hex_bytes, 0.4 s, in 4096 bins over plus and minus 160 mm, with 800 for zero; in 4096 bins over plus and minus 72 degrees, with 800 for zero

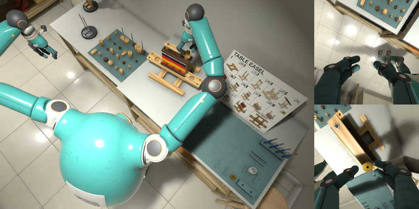R 140 801 601, 1 100 1, 92 -2 38, 36, tips 0 -27 145, 12 26 146, -12 26 146. L -562 800 579, 0 100 0, 95 0 -33, 30, tips 0 25 146, 12 -23 147, -12 -23 147. Base. Camera 1102, -2 93 36, 100 2 0

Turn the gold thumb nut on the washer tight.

7E48008767FD80826BB6B800800800800800800800800800800800800800800800C26800800800800800800800800800800800800
